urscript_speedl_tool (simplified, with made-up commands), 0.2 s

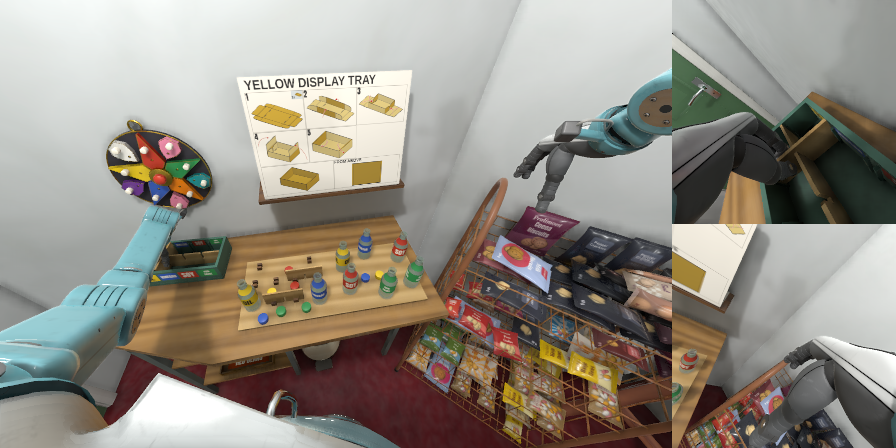R 385 257 367, 0 100 0, 26 0 96, 96, tips 15 -12 123, 21 106 124, 4 106 125. L -559 597 429, 1 100 2, 99 -1 13, 0, tips 15 -40 125, 21 -55 126, 4 -55 125. Base. Camera 652, 0 70 72, 100 0 0

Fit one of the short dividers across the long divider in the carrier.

right: speedl(in_tool([0.000, 0.000, 0.000, 0.00, 0.00, 0.00]), a=5)
right: rq_move(0)
right: set_thumb([0.000, 0.000, 0.000])
right: set_index([0.000, 0.000, 0.000])
right: set_middle([0.000, 0.000, 0.000])
left: speedl(in_tool([0.000, 0.000, 0.020, -0.01, 0.02, 0.00]), a=5)
left: rq_move(255)
left: set_thumb([0.000, 0.000, 0.000])
left: set_index([0.000, 0.000, 0.000])
left: set_middle([0.000, 0.000, 0.000])
set_base([0.000, 0.000, 0.00])
